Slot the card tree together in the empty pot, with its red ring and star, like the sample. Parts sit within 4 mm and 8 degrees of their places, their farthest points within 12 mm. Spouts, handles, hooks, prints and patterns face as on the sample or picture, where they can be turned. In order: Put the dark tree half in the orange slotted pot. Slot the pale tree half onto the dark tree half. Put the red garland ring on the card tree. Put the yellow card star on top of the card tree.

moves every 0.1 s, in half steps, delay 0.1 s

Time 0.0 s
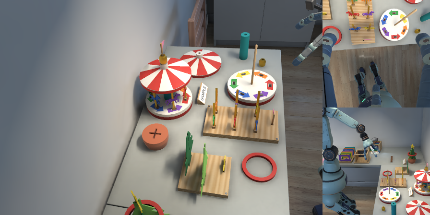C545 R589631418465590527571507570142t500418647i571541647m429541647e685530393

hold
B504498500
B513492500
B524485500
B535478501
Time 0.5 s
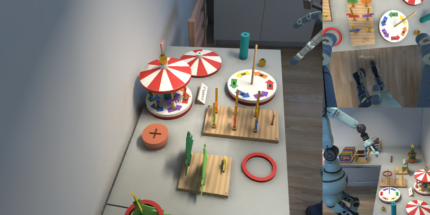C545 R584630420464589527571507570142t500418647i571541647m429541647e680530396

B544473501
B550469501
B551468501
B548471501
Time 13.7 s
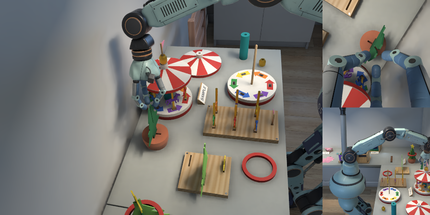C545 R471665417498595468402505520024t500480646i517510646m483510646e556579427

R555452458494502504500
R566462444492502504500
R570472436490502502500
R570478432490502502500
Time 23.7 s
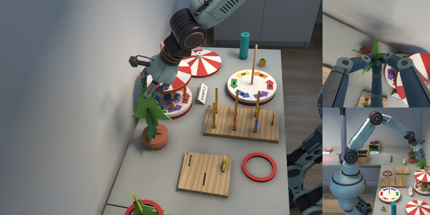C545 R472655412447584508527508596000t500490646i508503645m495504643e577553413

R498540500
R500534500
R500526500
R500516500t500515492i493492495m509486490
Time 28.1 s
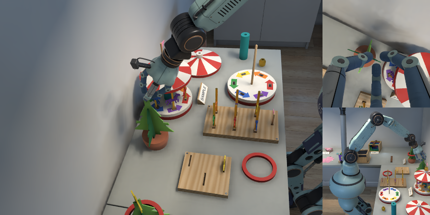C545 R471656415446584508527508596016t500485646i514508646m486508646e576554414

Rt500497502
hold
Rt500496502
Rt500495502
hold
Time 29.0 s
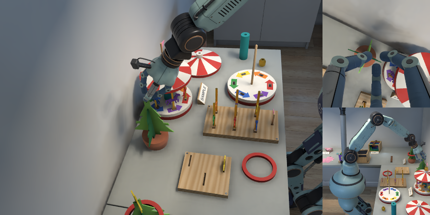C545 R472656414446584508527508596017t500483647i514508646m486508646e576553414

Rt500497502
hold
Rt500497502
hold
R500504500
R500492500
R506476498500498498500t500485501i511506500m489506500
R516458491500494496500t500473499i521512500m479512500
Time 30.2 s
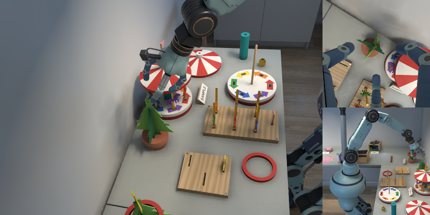C545 R485646408451587502515507599103t500439647i551529648m449529647e589544414

R593506457499472484500
R591514457499470484500
R591520457501470482500
R591526457503468482500
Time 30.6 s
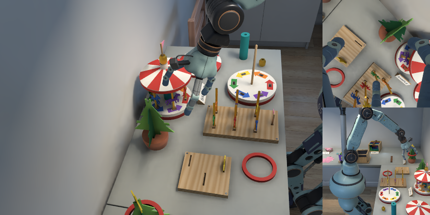C545 R508649397464593492491505600122t500431647i560534647m441535647e599539413

R585532459503468482500
R583536461503468484500
R581542463505468484500
R579548463507468484500
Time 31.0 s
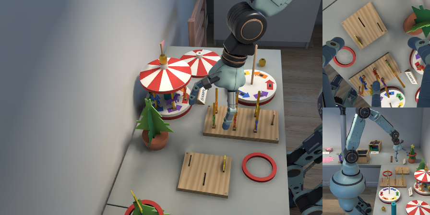C545 R525656390475596489471503596122t500431647i560534647m440535647e603537412

R575556463507470484500
R571562466507470484500
R567570470508470486500
R559576472510472488500
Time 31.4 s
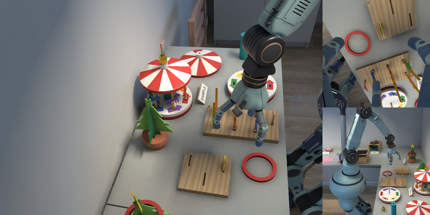C545 R541670382489599491450502586122t500431647i560534647m440535647e598540407

R551584476510472488500
R541588481508474490500
R530588485508478492500
R518582489508482494500
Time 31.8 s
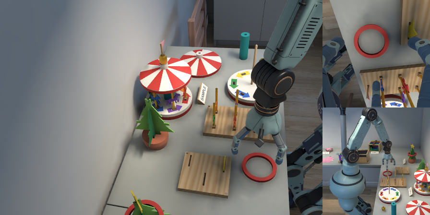C545 R551692378498600498432500574122t500431647i560534647m440535647e586549398

R508562496504488496500
R504540498502492498500
R502522500
hold
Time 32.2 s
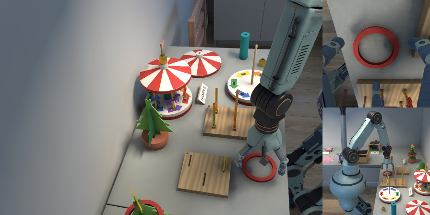C545 R552700377500600500429500570122t500431647i560534647m440535647e579556394

R500502500
hold
hold
R500506500
R500516498
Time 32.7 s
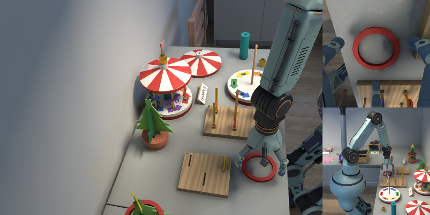C545 R552700377500600500429500570122t500431647i560534647m440535647e578556393

R500524498
R500528500t500504500i497498500m503498500
R500524500t500507500i496498501m505497501
R500518500t500503500i497499500m503498500
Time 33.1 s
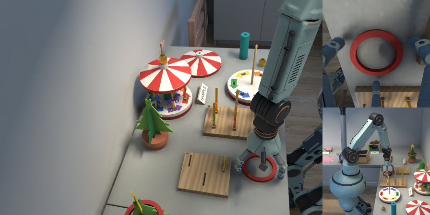C545 R552706377500600500429500570117t500434647i558533647m443533647e575560391

R500510500t500504501i496498501m504497501
Rt500508501i490494501m510494501
Rt500499500i499499500m502499500
Rt500503500i493496500m507496500
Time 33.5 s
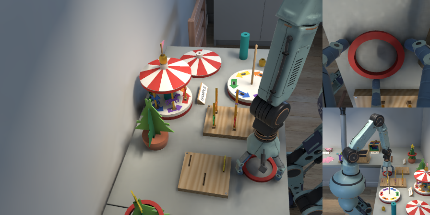C545 R552707377500600500429500570104t500439648i552530648m449530648e574561391

Rt500507499i489494499m511494499
Rt500513500i484491499m516491499
hold
Rt500513500i484491499m516491499
Rt500513499
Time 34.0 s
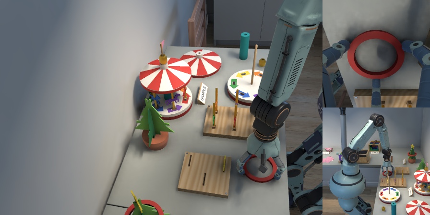C545 R552707377500600500429500570099t500441647i549529647m452528647e574561391

hold
R500498500
R500490500
R498476500
R492452502
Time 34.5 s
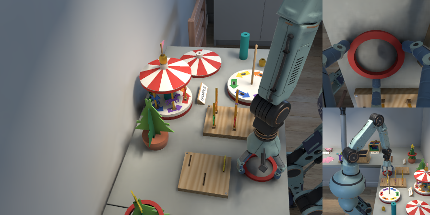C545 R552703377500600500429500570098t500441647i549529647m452528647e576559392

R482432507
R466422515
R451418520
R441422524
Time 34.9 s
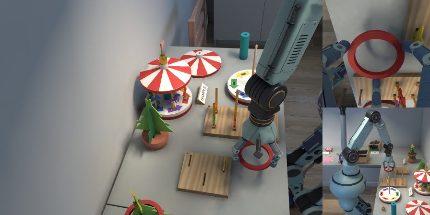C545 R545688380500600500429500570098t500441647i549529647m452528647e584550399

R433428526
R429436528
R425438533
R423444533500500500500
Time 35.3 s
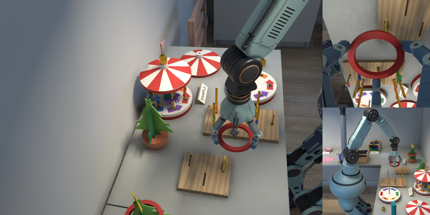C545 R529673386500600500429500570098t500441647i549529647m452528647e586547405

R419448533
R417450533
R415454535
R413456535
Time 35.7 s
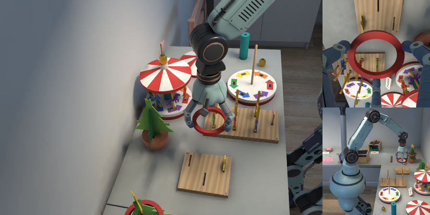C545 R511661394500600500429500570098t500441647i549529647m452528647e582550408

R413460537
R413464535
R411466535
R409470537
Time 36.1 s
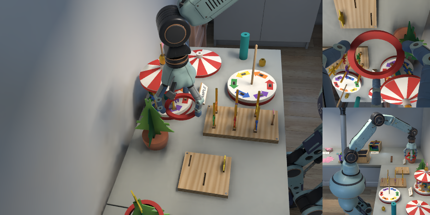C545 R492653402500600500429500571098t500441647i549529647m452528647e572558411

R407476537
R415486535
R427496531m515490498
R453508520498500502500
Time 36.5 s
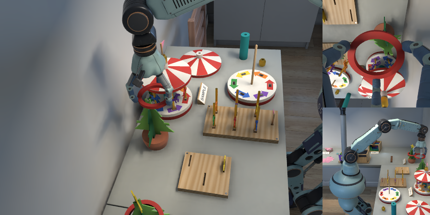C545 R473649410501600500429501571098t500441647i549529647m452528647e559574414

R476516509
R492512502
R498504500
hold
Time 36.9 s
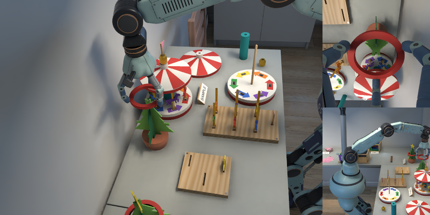C545 R470652411500600499429501571098t500441647i549529647m452528647e557578415

hold
R500506500
R500516500
R500532502
R500544502
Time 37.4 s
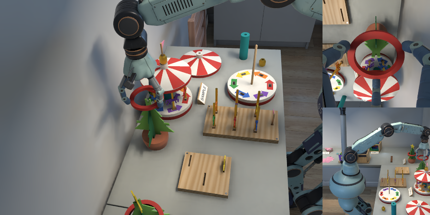C545 R470655411500600499429501571098t500441647i549529647m452528647e556579415

R500556504
R500564504
R500562502
R500554500
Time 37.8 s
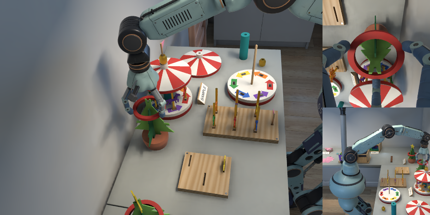C545 R470670412500600499429501571098t500441647i549529647m452528647e554583415

R500546500
R502542500
R500530500
R500522500
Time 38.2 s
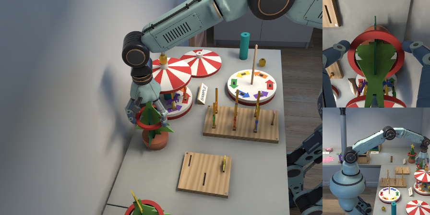C545 R470678412500600499429501571098t500441647i549529647m452528647e553586415

R500518500
R500514500
R500508500
hold
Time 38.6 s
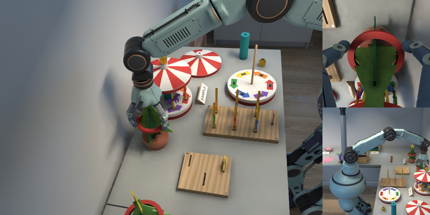C545 R470681412500600499429501571098t500441647i549529647m452528647e552587415

hold
Rt500510500i488494499m512493499
R500498500t500503500i496498500m504498500
Rt500499500i501500500m499500500
R500496500t500497500i503501500m497501500
R500486500t500495500i504502500m496502500
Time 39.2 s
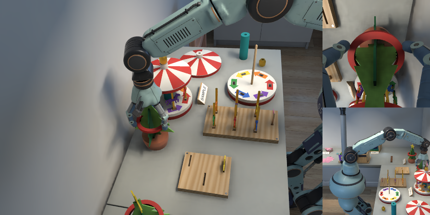C545 R471680412500600499429501571101t500440647i550529647m450529647e552587415

R498470500t500491500i509505500m491505500
R500448500t500494500i506503500m493504500
R502430500t500510500i495497499m506497500
R508422498498496502500t500518500
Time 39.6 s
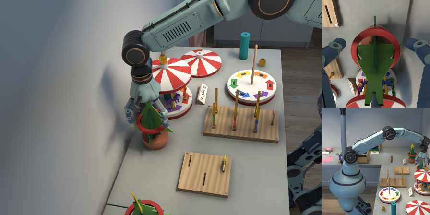C545 R470671412500600499429500571117t500432647i557533647m443533647e554582415

R522426493494492506500i491495500m510494500
R549446482490488508500i490494500m510494500
R577474473486484510500t500501500i489494500m510494500
R595498467480480515500t500500499i490494500m510494500
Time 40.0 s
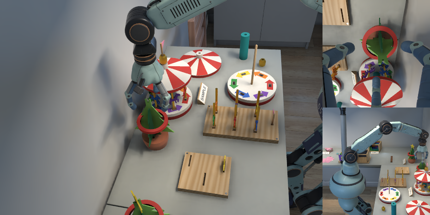C545 R478658409495600494424500565087t500450647i546526647m455526647e566564415

R599516467479478517500t500503500i490494500m510494500
R595528467476476515500t500509500i490494500m510494500
R593538467474476513500t500512501i490494500m511494500
R589544467474476511500t500512500i489494500m511494500
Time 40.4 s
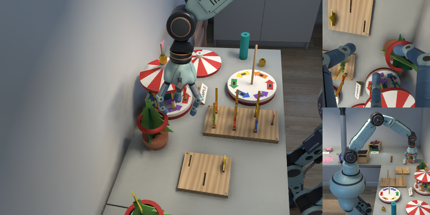C545 R499662401485596475414499551066t500455647i534520647m467519647e580550417

R585548465474476511500t500512500i489494500m511494500
R581554463474476511500t500513500i489494500m511494500
R575560463476478509500t500513500i494496500m505497500
R559558466480482507500t500512500i495497500m505497500
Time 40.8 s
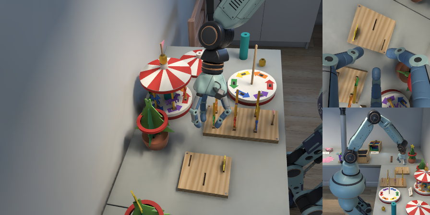C545 R518673393483588455406500535037t500470647i522513647m479512647e581550418

R545554468484484505500t500506500i496498500
R527544477488490504500t500502499i497499499m503498499
R509530484492494502500t500505498i492495497m507495497
R502514492t500501500i499499500m500500499
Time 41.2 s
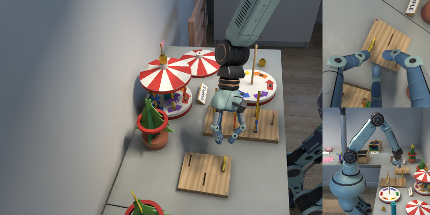C545 R526684386485582445403500526025t500479646i518510646m483510647e574555419

Rm499501500
Rt500499501m497502501
hold
R500502500
R498510498
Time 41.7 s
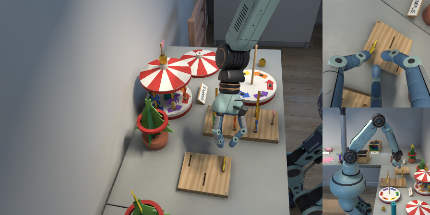C545 R526685386485582444403500525023t500480647i517509647m483510646e574556418

R498522494
R496536488502498500500
R495546484
R495538482500498500500
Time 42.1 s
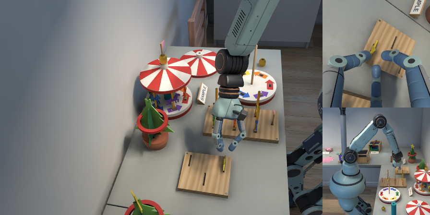C545 R526691384486582445403500524023t500480647i517510647m483510646e569561417

R497530484
R500522486
R500516488
R500508492
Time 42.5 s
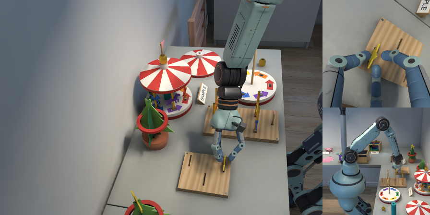C545 R525698380487582444403500524023t500480647i517510647m483510646e565565415

hold
hold
Rt500505500i495497500m504498500
hold
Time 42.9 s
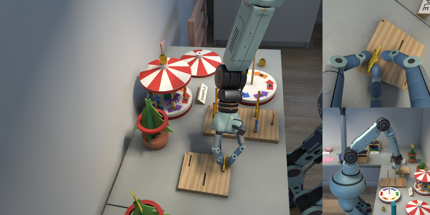C545 R525698380487582445403500524022t500481647i516509647m483510646e565565415

Rt500505500
Rt500505500i495497500m504498500
Rt500505500i495497500m504498500
Rt500505500i495497500m504498500
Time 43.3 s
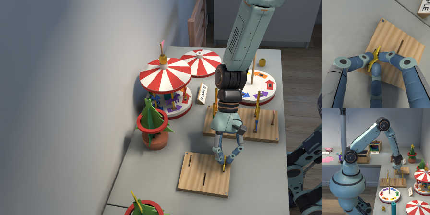C545 R525698380487582444403500524010t500488647i510506647m488507646e565565415

Rt500505500i495497500m504497500
Rt500501500i499499499m504497500
Rt500500499m504497500
Rt500503499i496497498m501499499
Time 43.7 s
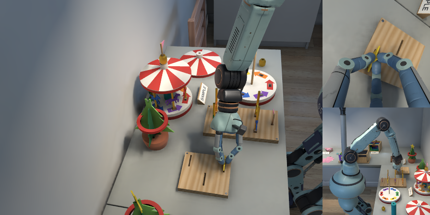C545 R525698380487582444403500524005t500489647i509505647m491505647e565565415

Rt500509496i490494495m505496496
Rt500513494i485491492m510493493
Rt500515493i484490490m514491491
hold
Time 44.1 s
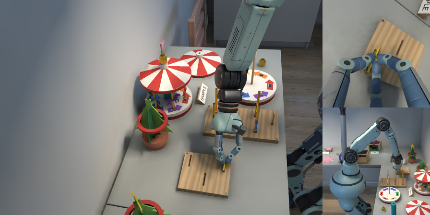C545 R525698380487582444403500524001t500491647i505505646m493505646e565565415

Rt500510495i492492494m508494494
Rm508494495
Ri492491494
hold
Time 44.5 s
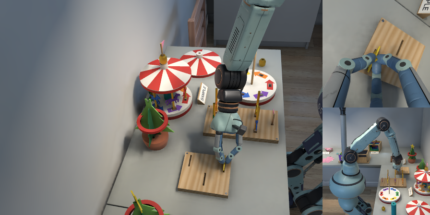C545 R525698380487582444403500524001t500491647i505505647m493505646e565565415

R500488500
R498474502
R494458504
R488444510
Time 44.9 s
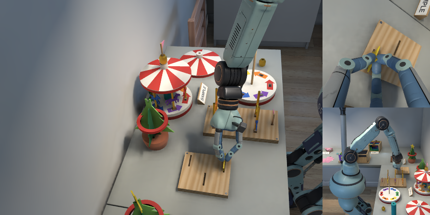C545 R525693380486582445403500524001t500491647i505505647m493505646e568561415

R473432525
R457424539500498500500i493490494m508493494
R448426548
R440430550
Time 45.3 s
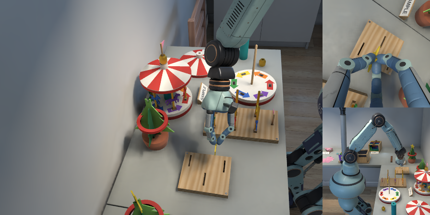C545 R516677388486582445403500523001t500490647i506504647m493505646e575554419

R438436552t500512493i491490493m508492494
R436438554t500511494i493491495m507493496
R436440554498498500500t500512494i492490494m507493495
R434442554t500511495i493491495m507494496
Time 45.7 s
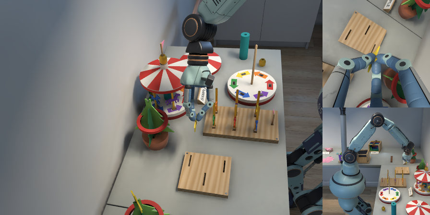C545 R502662400487582444403500522001t500490647i506504647m493505646e575554425

R430446556t500512493i491490493m508492494
R428448556t500512494i493491495m506493496
R426448555t500512493i492490494m507493495
R426452553500498500500t500513493i491489493m509492494
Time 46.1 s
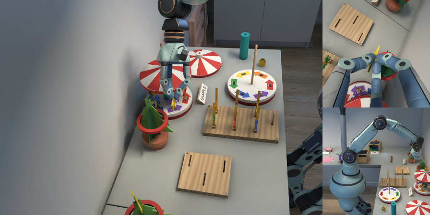C545 R486650413488582444402500522001t500490647i506504647m493505646e570561430

R432462546t500514492i489488491m510491492
R437472536500500502500m511490492
R457490517
R474502501m510491493
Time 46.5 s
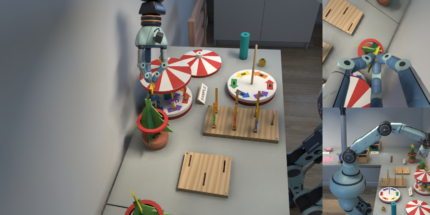C545 R473645420488582444402500521000t500490647i506504647m493504645e563571434

Rt500513493i492489493m507492494
Rt500511494i494491495m505494496
R500500500
hold
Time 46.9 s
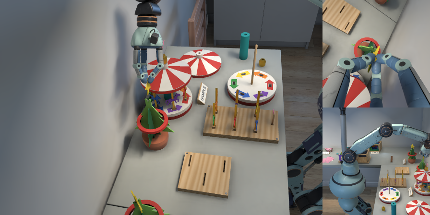C545 R472645420488582444402500522001t500490647i506504647m493504645e562572434

Rt500512494
R498500494
R498500486498500498500
R495504474496502496500
R493508468494504494500
